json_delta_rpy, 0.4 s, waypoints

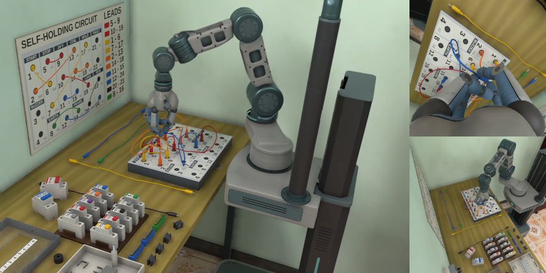R 444 26 125, -2 1 -100, 98 -20 -3, 0, tips 0 28 121, 10 0 156, 0 43 158, -10 0 156. Base. Camera -162 1314 870, 29 -83 -47, -93 -36 6

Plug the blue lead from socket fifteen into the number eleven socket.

{"arm": {"position": {"x": -57.8, "y": -80.6, "z": -7.1}, "rotation": {"roll": -0.5, "pitch": -0.8, "yaw": -11.6}, "thumb": {"thumb_x": 0.0, "thumb_y": 0.3, "thumb_z": -0.4}, "index": {"index_x": -13.9, "index_y": 0.0, "index_z": -7.8}, "middle": {"middle_x": 0.0, "middle_y": -0.5, "middle_z": -0.1}, "ring": {"ring_x": 15.4, "ring_y": 0.0, "ring_z": -9.2}}}
